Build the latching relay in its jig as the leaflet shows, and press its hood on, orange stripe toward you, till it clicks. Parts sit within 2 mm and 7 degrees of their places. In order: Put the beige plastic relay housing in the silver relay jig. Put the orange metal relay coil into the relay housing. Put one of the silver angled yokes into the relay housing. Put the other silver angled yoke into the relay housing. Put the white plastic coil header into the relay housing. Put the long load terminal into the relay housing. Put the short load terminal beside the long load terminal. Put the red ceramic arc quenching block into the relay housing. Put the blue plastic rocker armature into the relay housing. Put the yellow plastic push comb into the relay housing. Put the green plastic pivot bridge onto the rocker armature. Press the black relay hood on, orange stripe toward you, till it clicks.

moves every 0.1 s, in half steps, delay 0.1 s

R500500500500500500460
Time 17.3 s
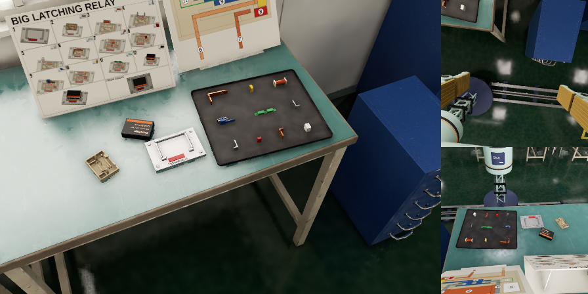C554 R655660418500600500593500538176e627491340

R494502499500500500460
R487504499500500500460
R460508499500498500460
R428516499500496500460
R397522496500496500460
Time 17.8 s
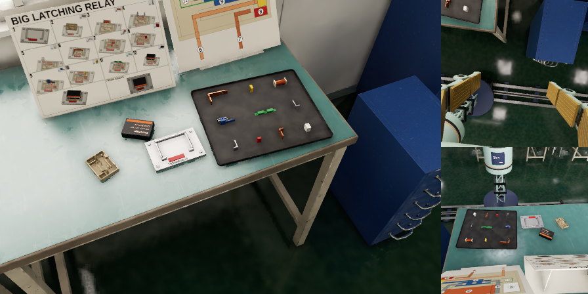C554 R647662418500600500592500539128e624490341

R377526496500496500460
R367528495501494502460
R364530495500494503473
R364530495500494503500
R364530495501494504500
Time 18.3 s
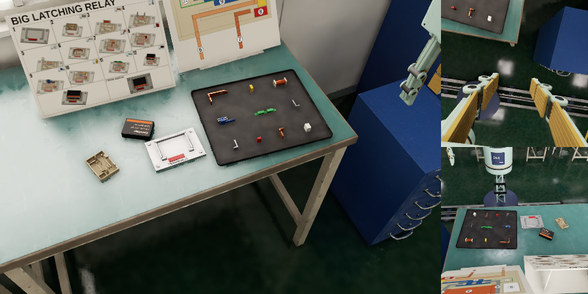C554 R613669416502600500590498543072e606491345

R364528495501494504500
R367528495499494506500
R364530495499494506500
R364530495500494507500
R364530495500494507500
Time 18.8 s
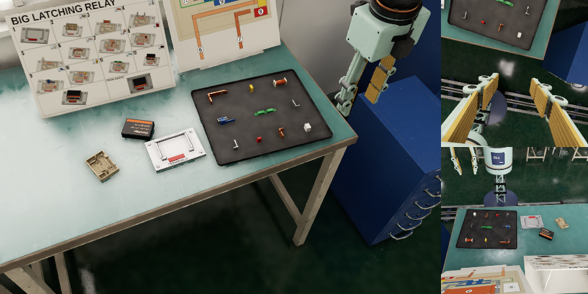C554 R578677415502600500588498547072e586494349

R366530497499494506500
R364530495501494504500
R364530495501494504500
R364530495500494507500
R364530498500494507500
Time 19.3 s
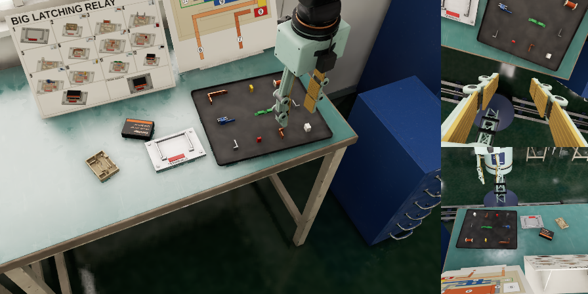C554 R543685413503600500585498552072e565501353

R364530498500494507500
R364530495499494506500
R363530496501494504500
R363530496501494504500
R363530496502494506500
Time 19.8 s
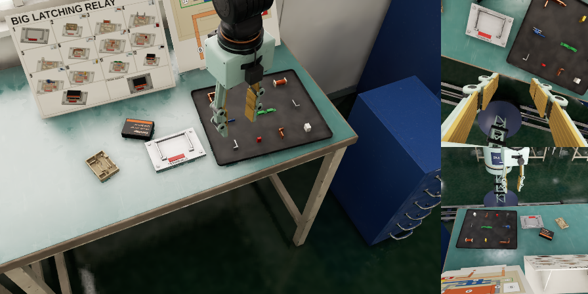C554 R504693412503600500582498557072e542511355

R364532498500494507500
R366530497500494507500
R364530498501494504500
R364530498501494504500
R363532496
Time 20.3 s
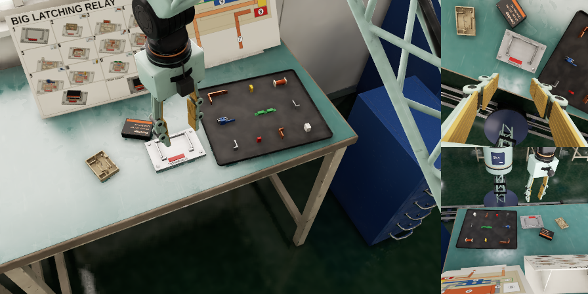C554 R469701410503600499579498561072e520524355

R364530498502496506500
R364530498502494506500
R364530498502492506500
R364532498502494506500
R371528498502496506500
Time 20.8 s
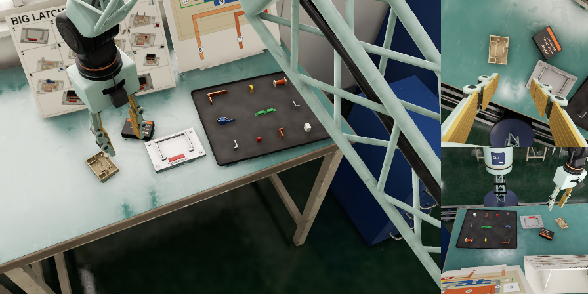C554 R437708409502600499577499564072e499541353

R387526499502496506500
R418520499502496506500
R451512500
R478504503
hold
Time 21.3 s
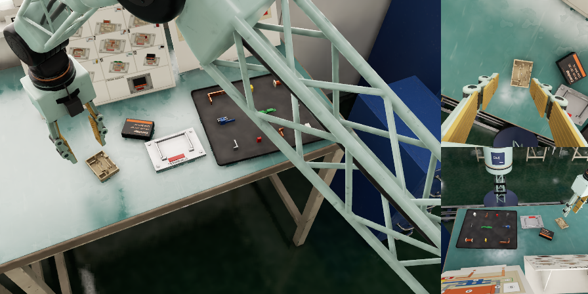C554 R419712408502600500575499566072e489553352

hold
hold
R501500502
R505506504
R509514506
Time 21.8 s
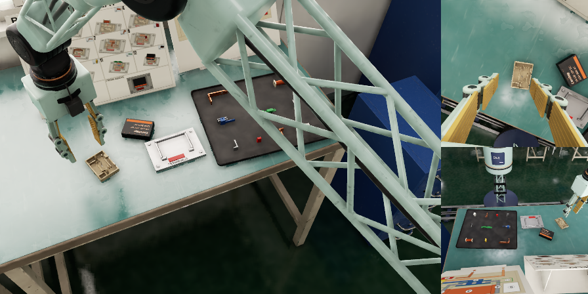C554 R419713409500600500575500566072e490552352

R514528510
R515540511
R518554512
R516560508500502500500
R512560506
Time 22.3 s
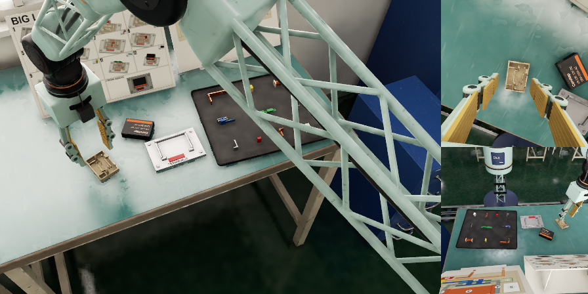C554 R423724411500600499575500566072e489558356

R505554504
R501542502
R500532500
R500518500
R500508500
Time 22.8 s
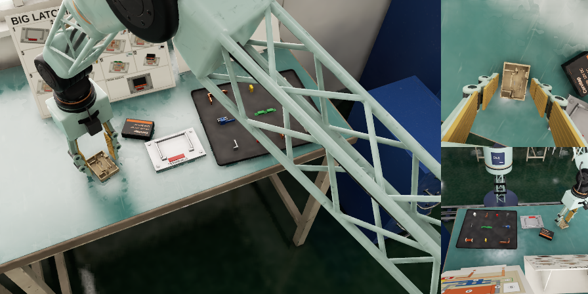C554 R424734412500600500576500565072e487565359

R500504500
R500504500
hold
R500500500500500500477
hold
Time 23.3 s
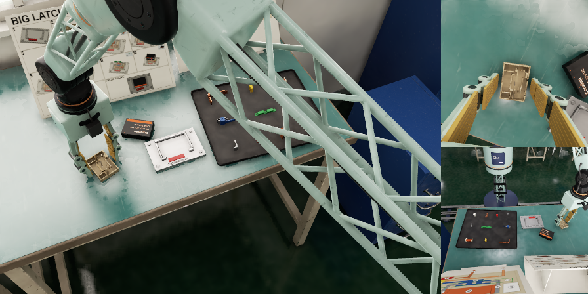C554 R424735412500600500576500565072e487565359

hold
hold
hold
hold
hold
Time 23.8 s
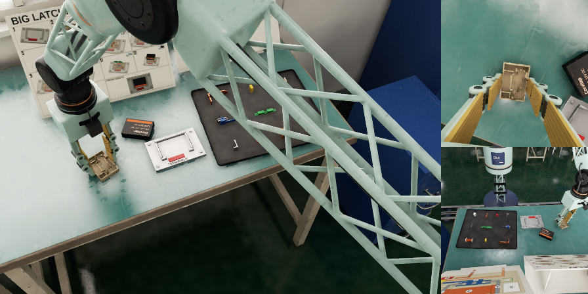C554 R424735412500600500576500565057e487565359

hold
R500494500
R503484500
R506466501500504500500
R510452503500510500500
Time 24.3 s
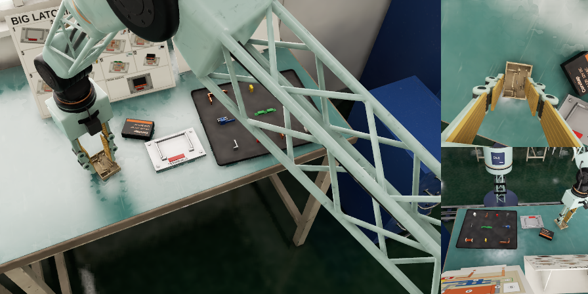C554 R424731412500600500576500565049e488562358

R513462505500516500500
R511486505498512501500
hold
hold
hold
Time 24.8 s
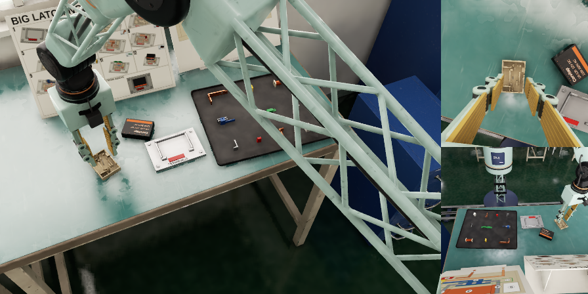C554 R426726412499600500581500558049e490558358

R500500500
R498500501500500500524
R495500503500498500500
R491502509500494500500
R483500514500490500500
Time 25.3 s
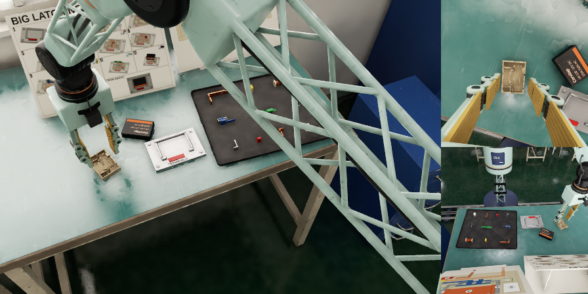C554 R425726413500600500580500560073e490559358

R480500517500488500500
R485502513
R491502509502496499500
hold
hold
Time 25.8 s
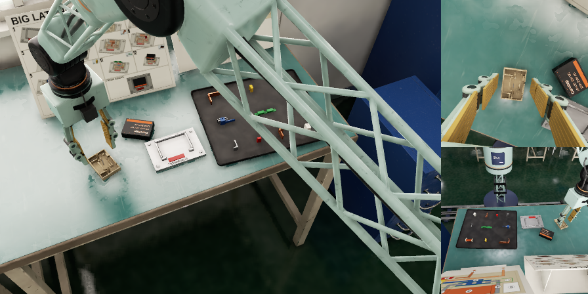C554 R422726416501600500576500565073e488563359

R500500500
hold
R500500497
R507500493
R511506488
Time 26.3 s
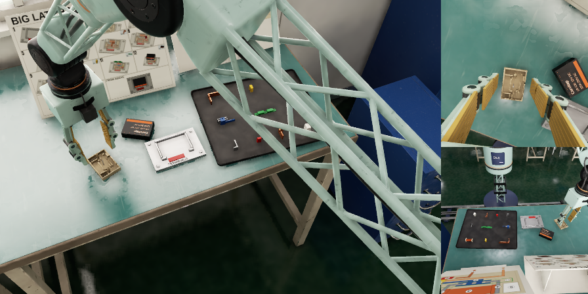C554 R422726415500600500576500565073e488562359

R514520485
R511532485498498501500
R506536491
R505528497
R502520499
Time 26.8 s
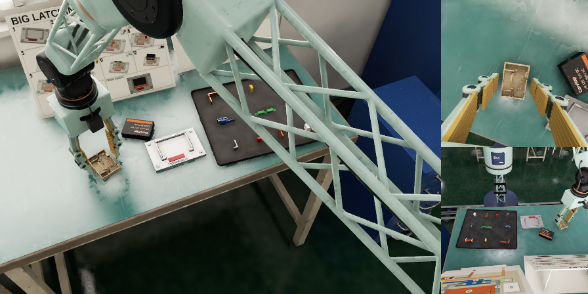C554 R425733413500600500576500566073e488564359

R500510500
R500506500
hold
hold
R500500500500500500476
hold
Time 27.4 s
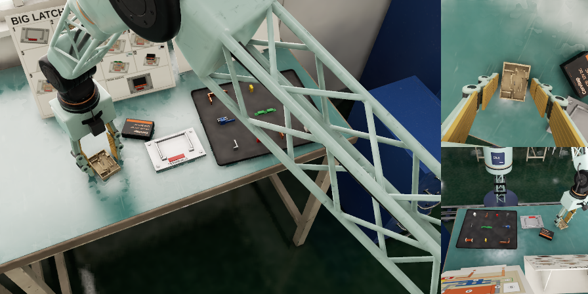C554 R425735413500600500576500566073e487565360

hold
hold
hold
hold
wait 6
R500492500
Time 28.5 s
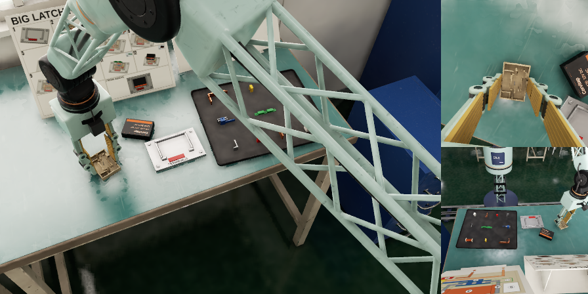C554 R425735413500600500576500566057e487565360

R500480500500502500500
R503462500500504500500
R510452503500510500500
R526460509500528500500
R544478513499550498500
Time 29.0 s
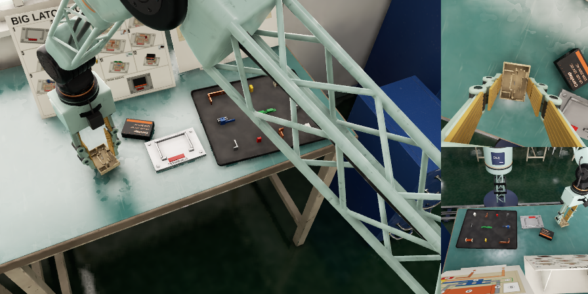C554 R427726413499600501582500557057e491558358

R563494520499568498500
R572498523499580498500
R579500525499586498500
R578498524499588498500
R580498524499588498500
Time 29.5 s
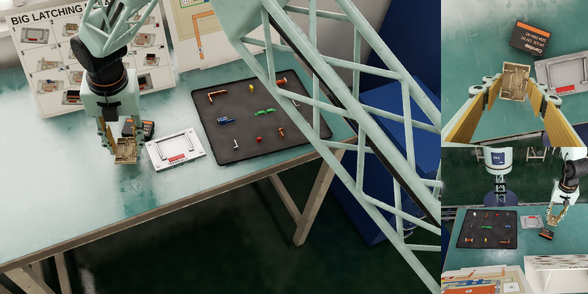C554 R446725419499600500599501489057e501552364

R580500524499586498500
R579500525499586498500
R578498524500586497500
R572500523500582497500
R565504520500572497500
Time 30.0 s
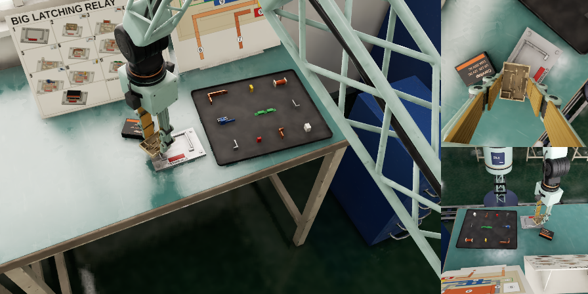C554 R468726426499600500557501418057e512547370

R546510514499550498500
R527514508499530498500
R510514503500514497500
R503510500
hold
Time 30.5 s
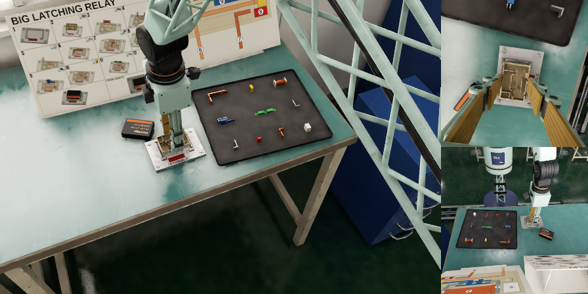C554 R473728428500600500539500408057e515548373

hold
hold
R500506500
R500514500
R500516500
R498510501
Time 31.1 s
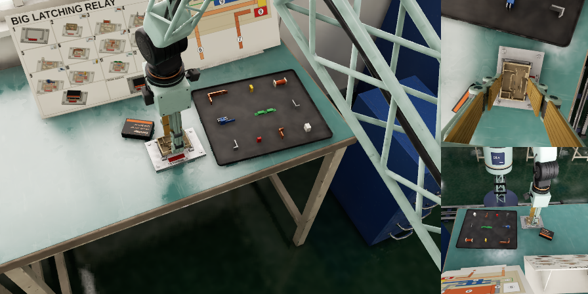C554 R473730428500600500539500408057e514549374

R498506501
R500508500
R500510500
R500506500
R500504500
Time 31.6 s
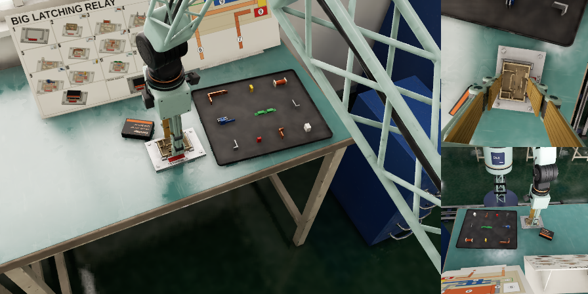C554 R473732428500600500539500408057e514551375

R500506500
R500504500
R500502500
hold
hold
R500502500500500500510
R500502500500500500505
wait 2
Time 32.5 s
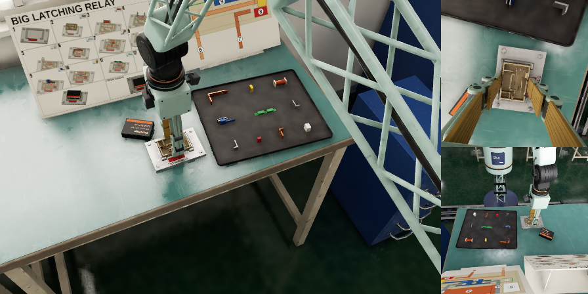C554 R473733428500600500539500408063e514551375

R500496500
R500488500
R506472505500498500500
R516454513500492500500
R536452531500480500500
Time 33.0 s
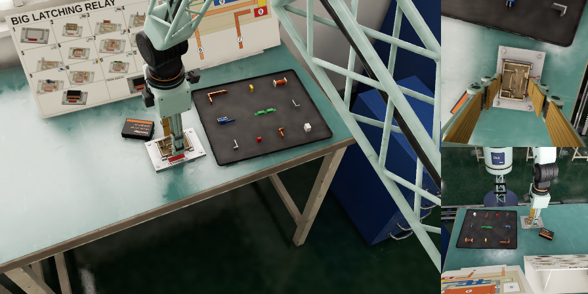C554 R473729429500600500540501409062e516547374

R561466552499468498500
R579486571497458500492
R591496580497454500500
R596500581500450500500
R596500584502450499500
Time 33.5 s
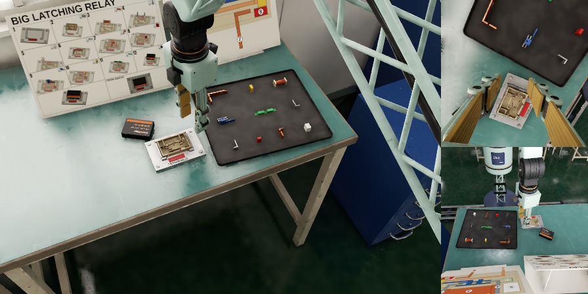C554 R494723447499600499572500431055e532546383

R596500584502450499500
R596500584502450499500
R597502583502450499500
R597502583503450498500
R595502583503450498500
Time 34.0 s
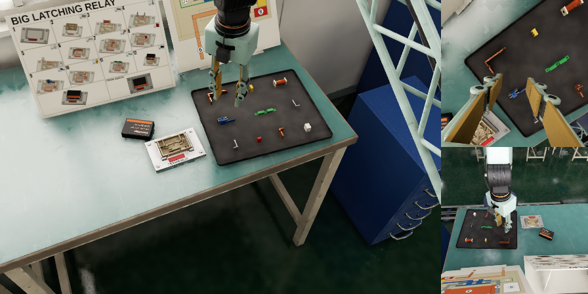C554 R517723467499600498594500466054e549551395

R595500583504450499500
R596500584504450499500
R596500584503450498500
R588500577503454498500
R579502567503460498500
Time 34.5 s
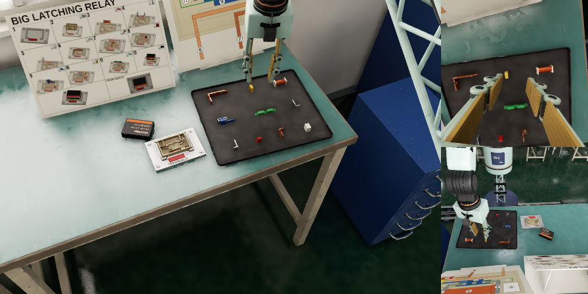C554 R541722489499600499599501512054e565560405

R557500550503470498500
R532502529503482498500
R512502514503492498500
hold
hold
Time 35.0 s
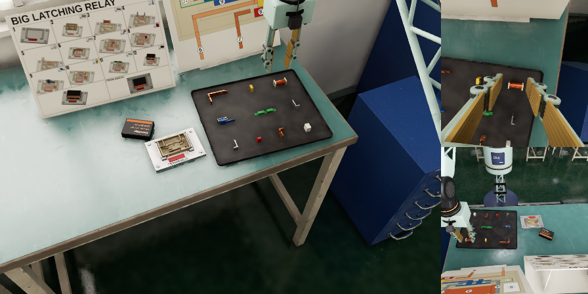C554 R552722498500600499595501531054e571564408

R499502498
hold
R502504496
R506510488
R510520483
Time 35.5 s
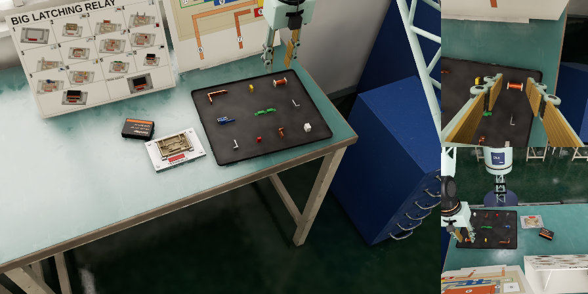C554 R552723497500600500595500531054e571563408

R511530480
R508536484
R506534488
R504526495
R500518500
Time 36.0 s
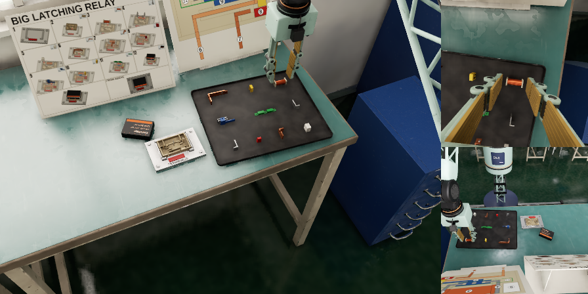C554 R555731493500600500595500531054e571566409

R500512500
hold
hold
hold
R500500500500500500481
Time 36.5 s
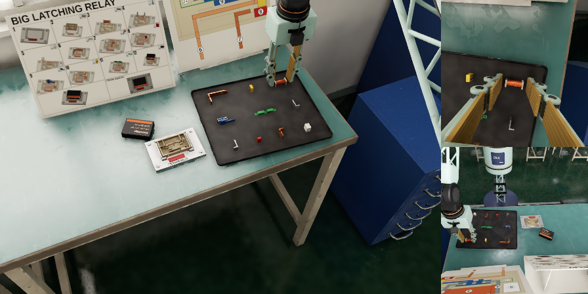C554 R555733493500600500595500531054e571567410

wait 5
R500500500500500500495
hold
hold
R497490500
R495478496
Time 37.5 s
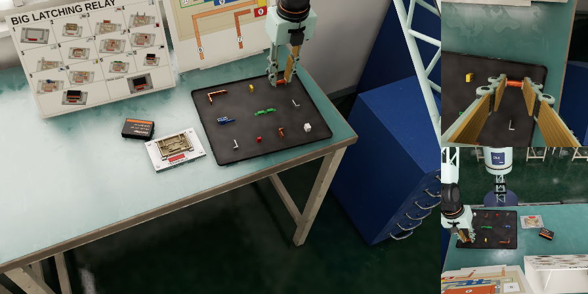C554 R555733493500600500595500531039e571566410

R484456487
R466444475500498500500
R436450454
R412470437497498500500
R395490427497496500500
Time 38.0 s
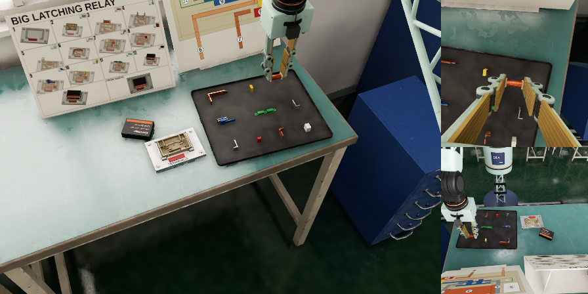C554 R545722486500600501595500531039e564554402

R392496422497496500500
R392498422
R392500422497496502500
R392500422497496502500
R392500422497496502500
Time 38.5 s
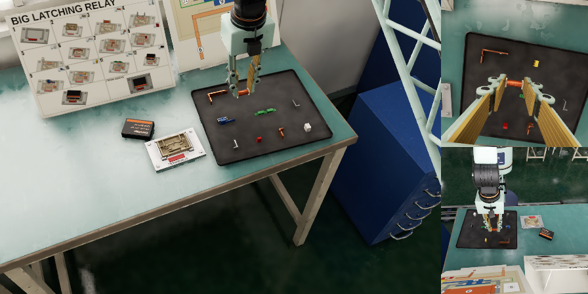C554 R517721466501600501594499535039e545548391

R392500422
R392500422498496501500
R392500422498496501500
R393500424
R398500428497498502500
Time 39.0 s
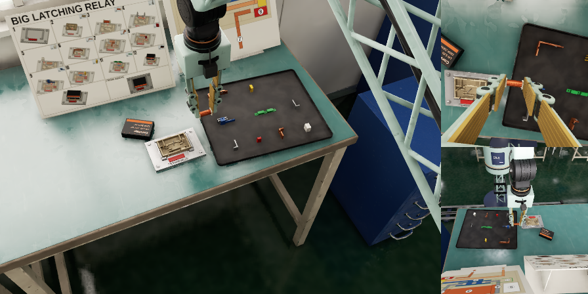C554 R489721445501600501593499537039e526545379

R408502435497496502500
R435508453
R460514472
R485514489498500504500
R496510498
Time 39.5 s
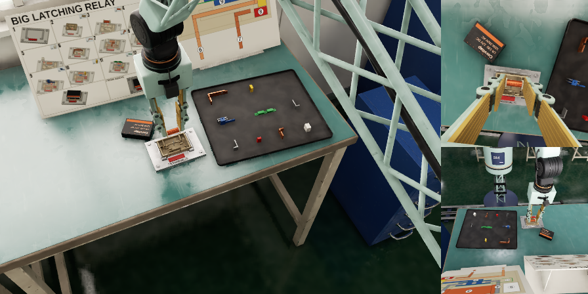C554 R471723433501600501592499539039e515547373

hold
R501502502
R500502500
hold
hold
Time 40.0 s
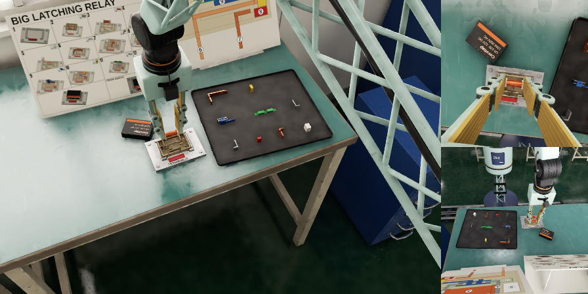C554 R471724433500600500592500539039e516548374

R500506500
R500512500
R500516500
R502514499
R500512500
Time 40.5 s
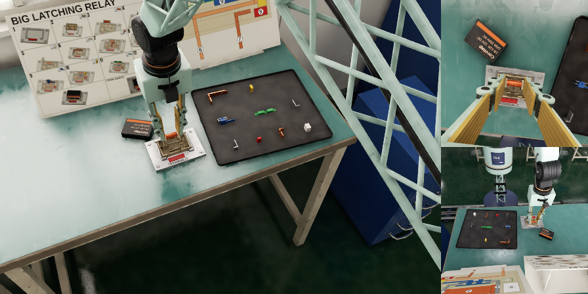C554 R471727432500600500592500539039e515549375

R500510500
R500510500
R500508500
R500508500
R500508500
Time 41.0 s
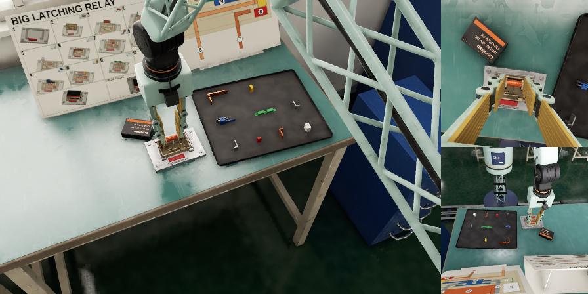C554 R471729432500600500592500539039e514551376

R500510500
R500508500
R500506500
hold
R500504500
R500502500
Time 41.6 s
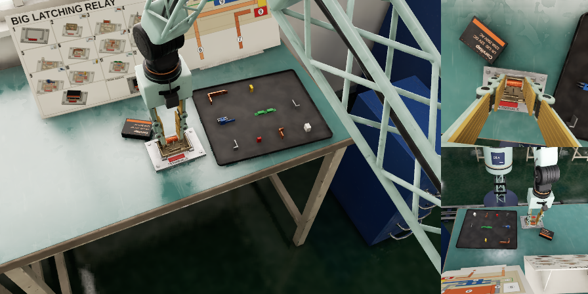C554 R471731432500600500592500539039e514552376

hold
hold
R500502500500500500510
R500502500500500500505
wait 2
R500496500
R500488500
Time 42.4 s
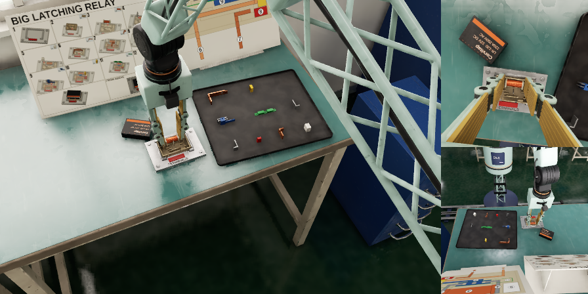C554 R471731432500600500592500539045e514552376

R504474499500494500500
R513458498500486500500
R529458497500472500500
R547472494500450500500
R560490492500434500497
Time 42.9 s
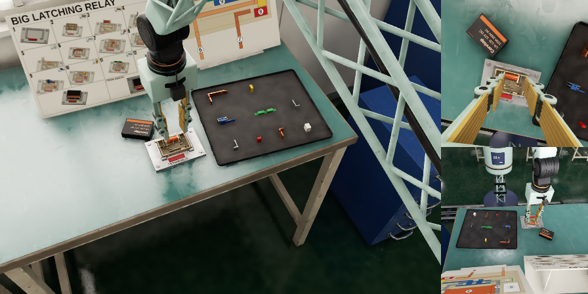C554 R478723432499600501578500563045e519544374

R566496490499426498500
R570498488499424498500
R571500489499424498500
R571500489499424498500
R571500489499424498500
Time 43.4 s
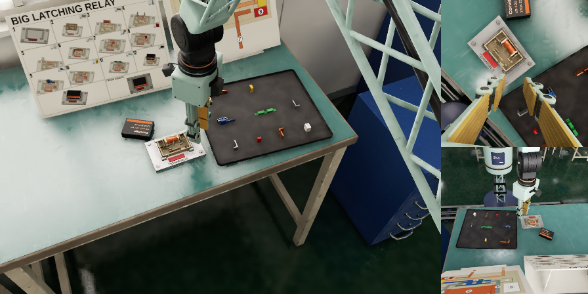C554 R496722429499600501519500598042e529538375

R569500491500426497500
R565498491500432497500
R553500492499440496500
R537502494498458497500
R519500496499478498500
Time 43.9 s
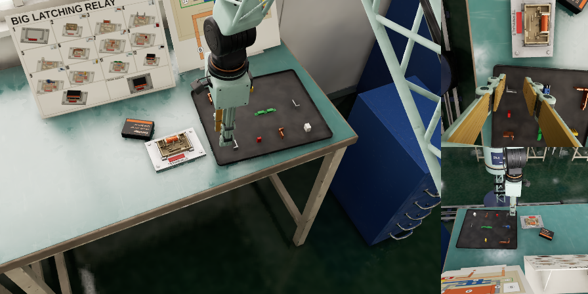C554 R510722427499600500468499595042e538534377

R507500500499492498500
hold
R500500500
hold
hold
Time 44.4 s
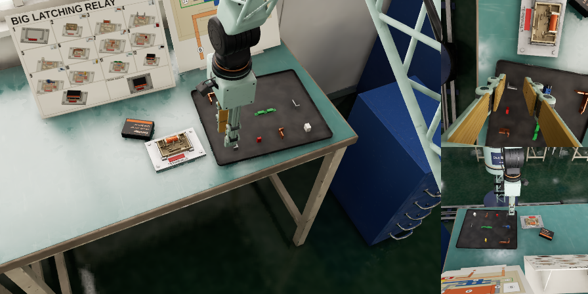C554 R510722427500600500467500594042e538534377

R506508501500502500500
R514516502500504500500
R520526503
R518534505500504500500
R513536505
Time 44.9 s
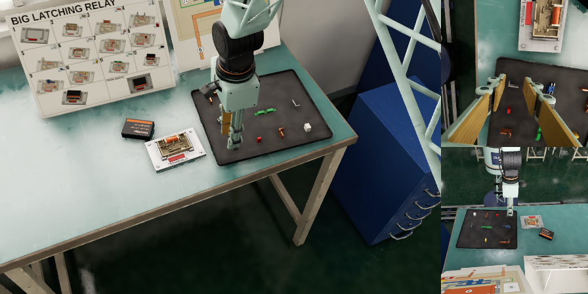C554 R514727427500600500469500595042e539537381

R508532504
R504522499
R502514499
R500508500
hold
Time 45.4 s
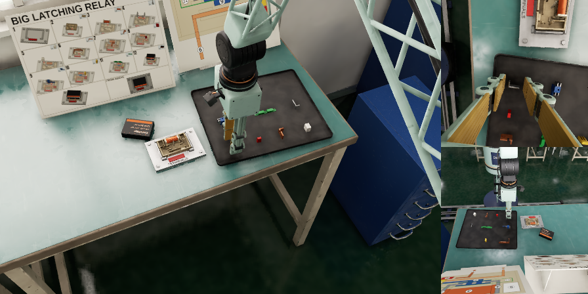C554 R515733428500600500470500595042e538541383

hold
hold
R500500500500500500482
hold
hold
hold
